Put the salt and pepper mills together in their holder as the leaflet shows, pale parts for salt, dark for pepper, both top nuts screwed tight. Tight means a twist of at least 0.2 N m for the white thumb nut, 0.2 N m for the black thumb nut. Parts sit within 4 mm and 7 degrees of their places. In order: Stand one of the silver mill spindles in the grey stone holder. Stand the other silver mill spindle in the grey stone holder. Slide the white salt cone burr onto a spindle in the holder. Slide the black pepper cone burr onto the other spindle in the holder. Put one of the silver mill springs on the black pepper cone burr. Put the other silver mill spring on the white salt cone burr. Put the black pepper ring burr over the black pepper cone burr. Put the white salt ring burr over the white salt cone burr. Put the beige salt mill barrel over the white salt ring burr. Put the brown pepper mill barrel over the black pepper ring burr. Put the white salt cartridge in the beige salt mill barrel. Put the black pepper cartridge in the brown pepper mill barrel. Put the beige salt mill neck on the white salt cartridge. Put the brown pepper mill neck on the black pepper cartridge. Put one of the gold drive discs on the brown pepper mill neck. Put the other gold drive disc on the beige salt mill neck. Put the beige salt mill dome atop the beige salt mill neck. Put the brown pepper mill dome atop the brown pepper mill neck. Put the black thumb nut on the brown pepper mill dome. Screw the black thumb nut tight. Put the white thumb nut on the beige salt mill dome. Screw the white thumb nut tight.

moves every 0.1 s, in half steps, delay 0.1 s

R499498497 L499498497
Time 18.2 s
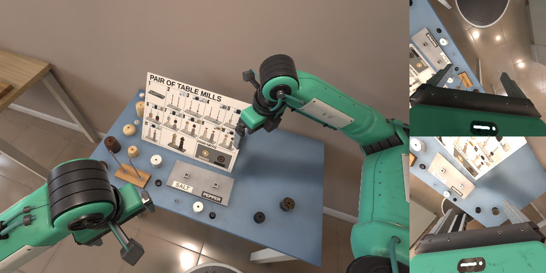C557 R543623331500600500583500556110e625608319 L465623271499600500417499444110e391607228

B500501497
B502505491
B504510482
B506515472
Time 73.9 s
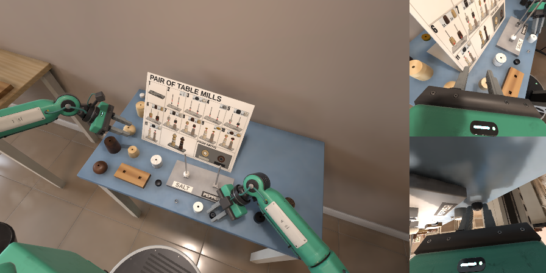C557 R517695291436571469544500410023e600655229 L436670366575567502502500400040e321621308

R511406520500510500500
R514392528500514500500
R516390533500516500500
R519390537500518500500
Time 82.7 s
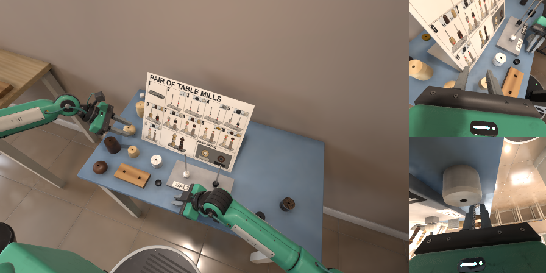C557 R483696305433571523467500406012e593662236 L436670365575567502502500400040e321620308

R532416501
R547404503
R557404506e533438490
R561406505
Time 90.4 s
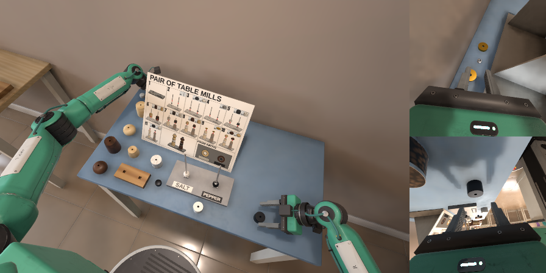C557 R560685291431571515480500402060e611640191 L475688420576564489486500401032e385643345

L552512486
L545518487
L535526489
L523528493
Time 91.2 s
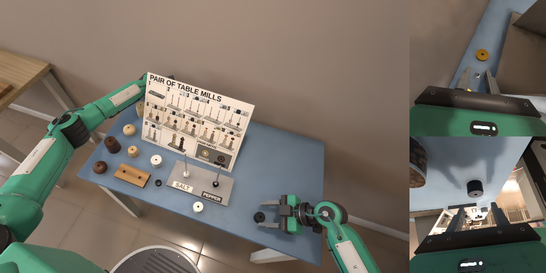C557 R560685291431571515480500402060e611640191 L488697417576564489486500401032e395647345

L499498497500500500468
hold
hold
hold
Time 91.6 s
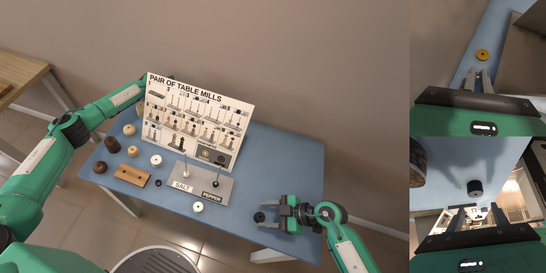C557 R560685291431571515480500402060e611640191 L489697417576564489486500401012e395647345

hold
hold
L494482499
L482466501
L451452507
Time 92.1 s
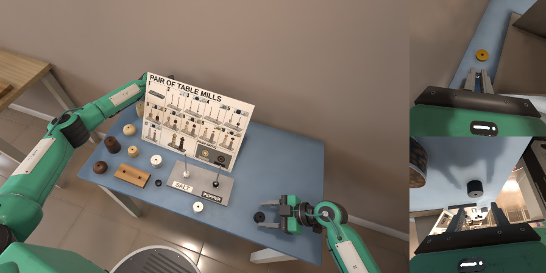C557 R560685291431571515480500402060e611640191 L488695417576564489486500401012e394647345

L423450512
L401448511502498501500
L395450504501496503500
L391446493499494506500
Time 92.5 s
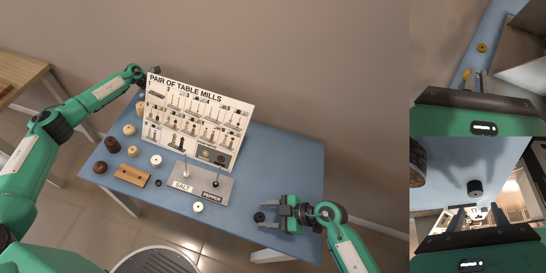C557 R560685291431571515480500402060e611640191 L472685419575565491488500401012e382642345

L397444480501494507500
L405444462501496507500
L416446443499498506500
L432450422499500506500
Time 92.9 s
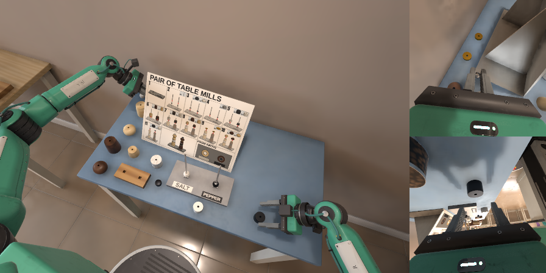C557 R560685291431571515480500402060e611640191 L451674414572569494492500400012e361636339

L449458407500504504500e412466452
L467466413499506502500
L480474427498506499500
L489484440498506499500
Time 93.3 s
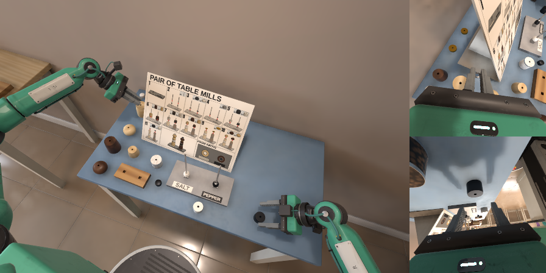C557 R560684291431571515480500402060e611640191 L441666397571571493490501400012e343629329

L495486443500506500500
L505476425500508500500
L515468404498512499500
L532464394499514497500
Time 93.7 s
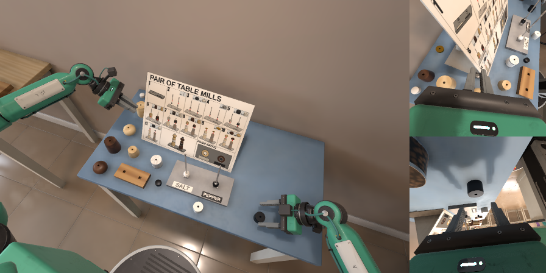C557 R560685291431571515480500402060e611640191 L441663384570570490485500401012e335627324

L546466396499516497500
L562466401499518497500
L572466407498518495500
L579466415498518495500e533506530
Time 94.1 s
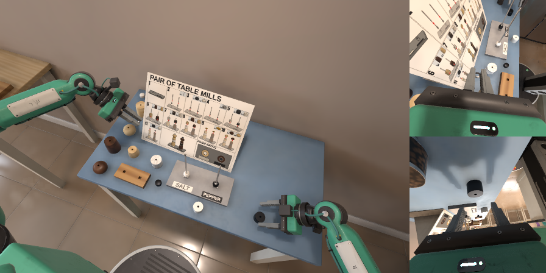C557 R560685291431571515480500402060e611640191 L451656363570569482474500403012e333625321

L582468418498518495500e547502541
L587468423498516495500
L589470424498516495500
L588468425498518495500
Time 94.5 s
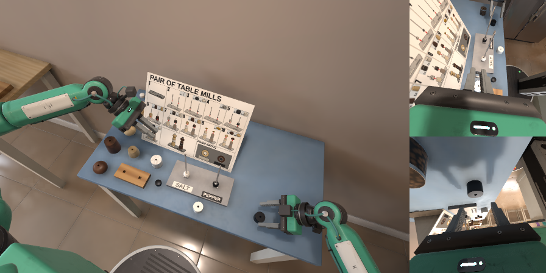C557 R560685291431571515480500402060e611641191 L469650346569567472463500407012e341626329

L581470431498516495500
L561478446497512497500
L540486465499508497500
L518492484
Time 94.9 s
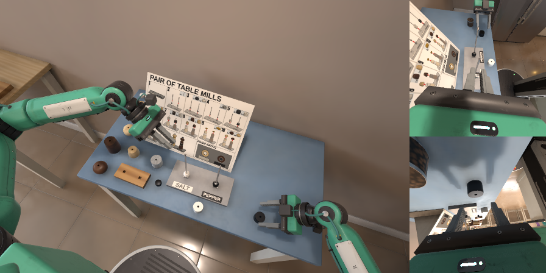C557 R560685291431571515480500402060e611641191 L484645334567565464453500412012e355628338

L505494494
hold
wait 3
L498500499
hold
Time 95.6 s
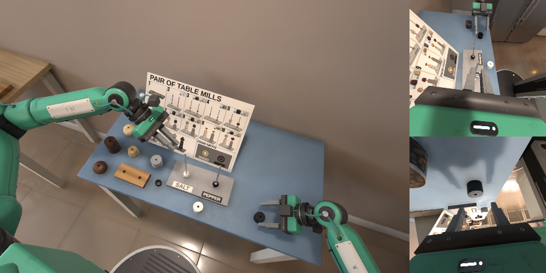C557 R560685291431571515480500402060e611641191 L486644333568564464453500412012e357628339

L498500499
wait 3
L510498493
L522498486
L538500478
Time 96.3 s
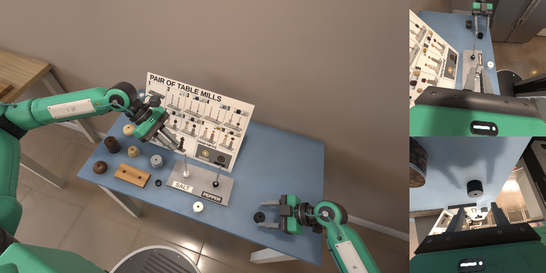C557 R560685291431571515480500402060e611641191 L487644332568564464453500412012e358628339

L544502474
L534506478
L516512488
L503514497
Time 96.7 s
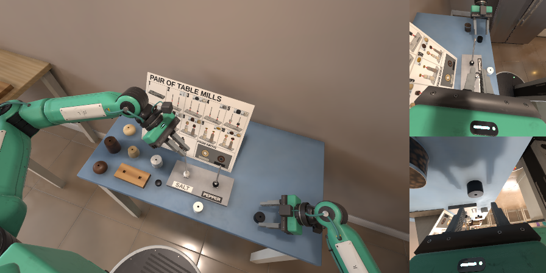C557 R560685291431571515480500402060e611641191 L495645328567564464452500412012e365629343

L498514499
L498508499
hold
hold
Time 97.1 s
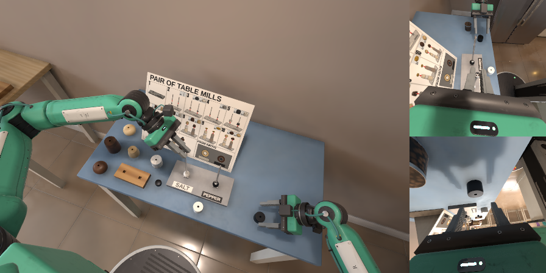C557 R560685291431571515480500402060e611641191 L495648328568564464453500412012e365630342

hold
L496512498e503500499
L496528498e497508497
L499550497e498520495
L499570497e499530493
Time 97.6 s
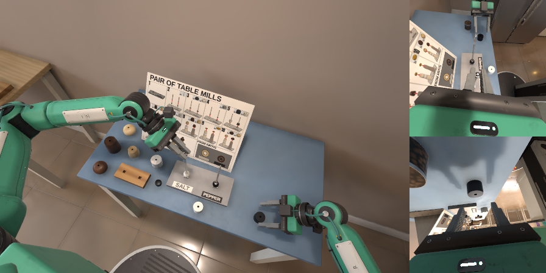C557 R560685291431571515480500402060e611640191 L495651328567564464452500412012e365631342

L498580499
L498582499
L498580499
L496580498
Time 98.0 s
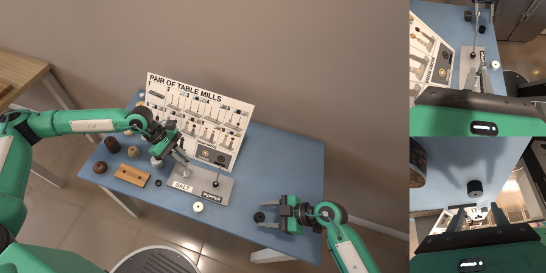C557 R560685291431571515480500402060e611640191 L495669328568564464452500412012e364639340

L496570498
L498560499
L499542497
L499526497
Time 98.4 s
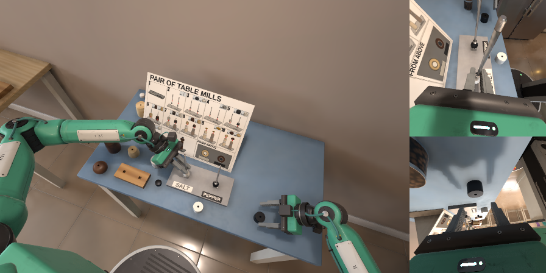C557 R560685291431571515480500402060e611640191 L495683328568564464452500412012e364645338

L498510499
hold
hold
hold
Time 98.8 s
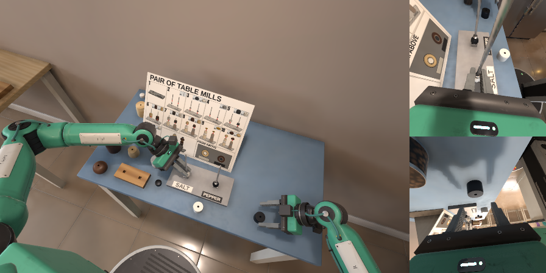C557 R560685291431571515480500402060e611640191 L495685328568564464452500412012e364646338

hold
L498498499500500500518
L497498501
L489492504
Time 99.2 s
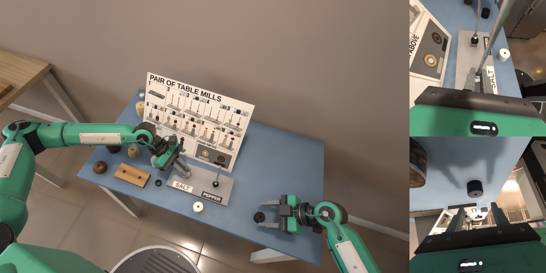C557 R560685291431571515480500402060e611640191 L495685328567564464452500412018e364646338

L475486511500500500514
L453476521500498500500
L433470532e446470483
L421468539499496502500e436466476
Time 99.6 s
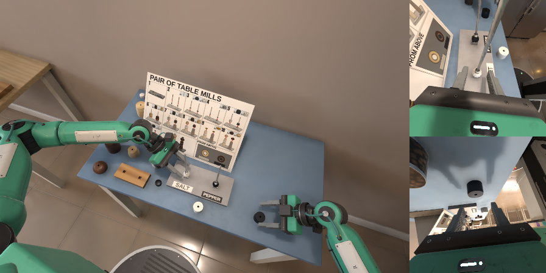C557 R560685291431571515480500402060e611640191 L490683330568564464453500412044e359644336

L415468543501494503500e432464470
L413468542501492503500
R499502497 L413468542501492503500
R499512497 L413468542501492503500
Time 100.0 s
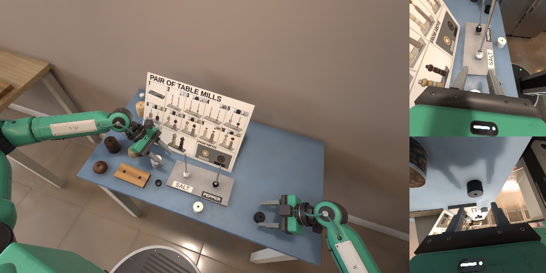C557 R560685291431571515480500402060e611640191 L473676339568565467457500410044e345636330

R499524497 L415468543501492503500
R498538499 L419470540501492503500
R500546500 L424474538499492502500
R501542498 L444480528500494500500
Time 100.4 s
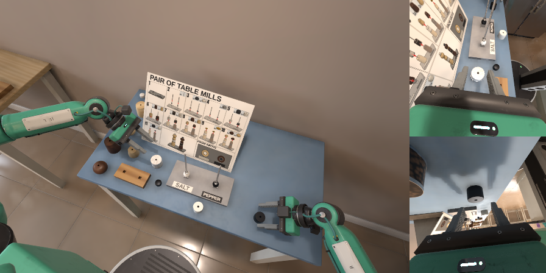C557 R560689291431571515480500402060e611642191 L455670348569567472463500407044e333629321

R499530497 L463486519
R499514497 L483492508
hold
hold
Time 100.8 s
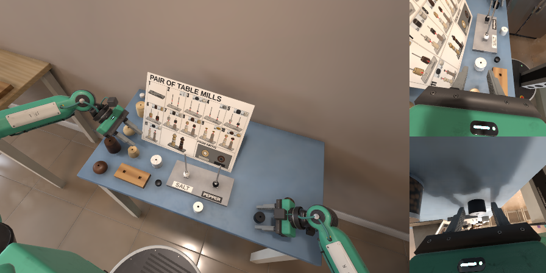C557 R560696290431571514480500402060e610644192 L447667353570567474465500406044e329626317

R499498497500500500462
hold
hold
hold
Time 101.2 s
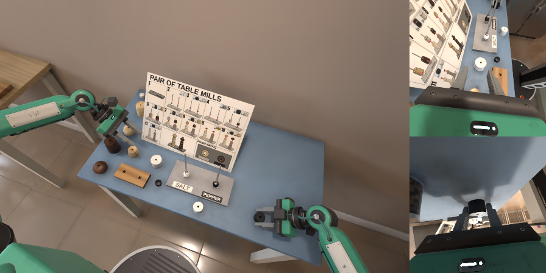C557 R560696290431571514480500402037e610644191 L447667353570567474465500406044e329626317

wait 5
L500498496
hold
hold
hold
R500482500
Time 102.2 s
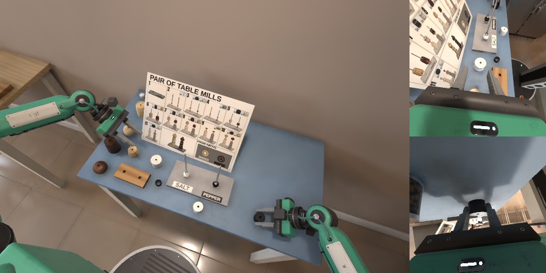C557 R560696290431571514480500402037e610644191 L447667353570567474465500406044e329626317

R497462503
R484436511
R469418521
R455408532500498500500
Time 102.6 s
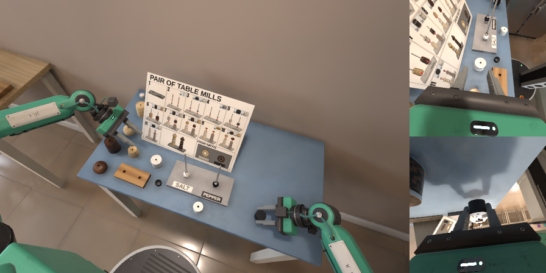C557 R558689291431571515480500402037e611643192 L447667353570567474465500406044e329626317

R445410539
R444410543e501486566 L500498500
R444410543
R442410542
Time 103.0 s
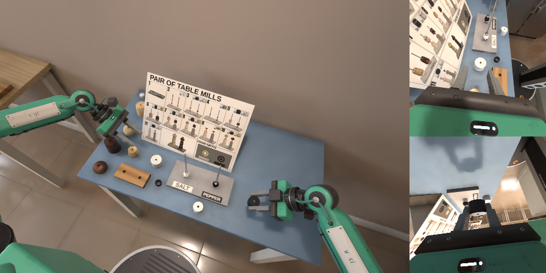C557 R548671299431571514480500402037e611640203 L447667353570567474465500406044e329626317

R442412542
R445412541
R448418538
R461438529
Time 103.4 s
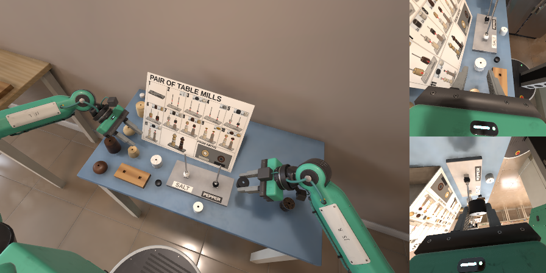C557 R536653309431571514480500402037e610636218 L447667353570567474465500406044e329626317

R475458517
R489480506
hold
hold
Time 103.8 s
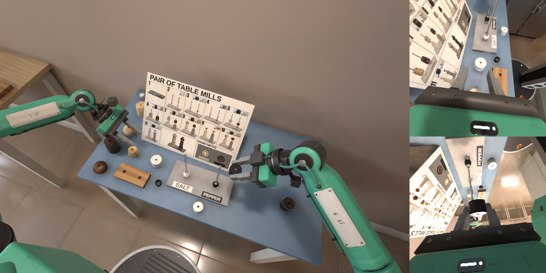C557 R530643313431571514480500402037e608633227 L447667353570567474465500406044e329626317

hold
R501498498
hold
R502498496
R502498496
hold
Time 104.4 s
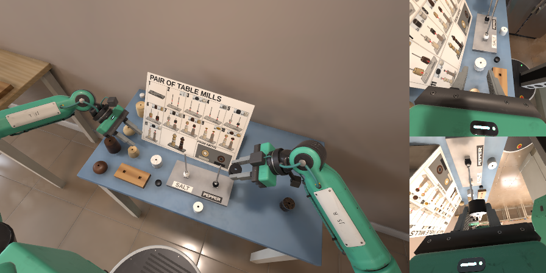C557 R530643313431571514480500402037e608633227 L447667353570567474465500406044e329626317

R501498498
hold
R498498499
R487498505
R472498514
R454500524e486494542
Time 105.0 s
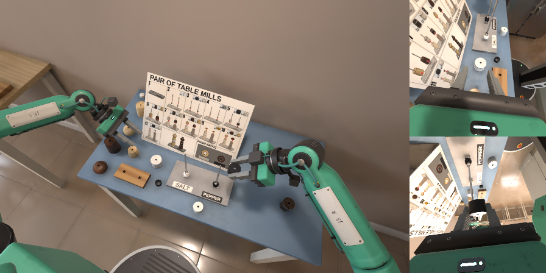C557 R529643314431571514480500402037e608633228 L447667353570567474465500406044e329626317

R446504528e480498550
R461518520
R483532508
R498534499
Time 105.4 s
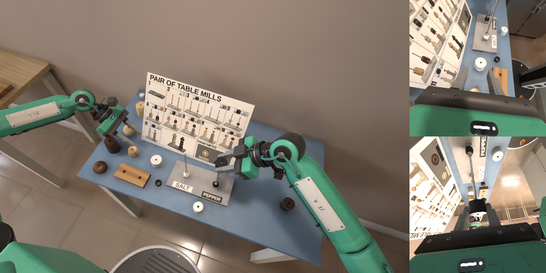C557 R520646319431571514480500402037e604634236 L447667353570567474465500406044e329626317

R502526496
R500520496
R499516497
hold
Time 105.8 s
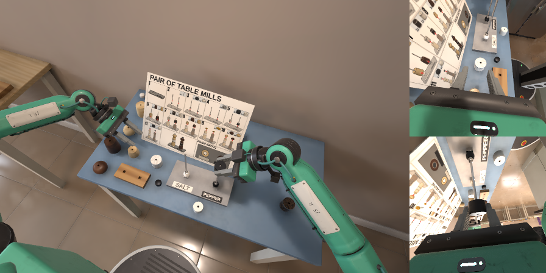C557 R520652319431571514480500402037e604637235 L447667353570567474465500406044e329626317

R501502498
hold
hold
R502514496
R502534496
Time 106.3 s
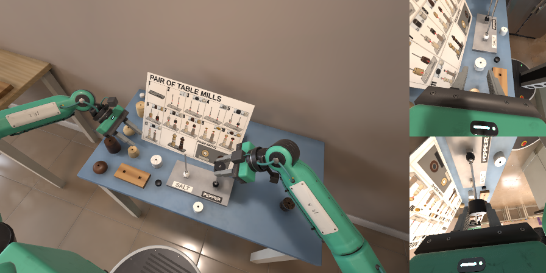C557 R520653319431571514480500402037e604637235 L447667353570567474465500406044e329626317

R501562498
R501582498
R499592497
R500592496
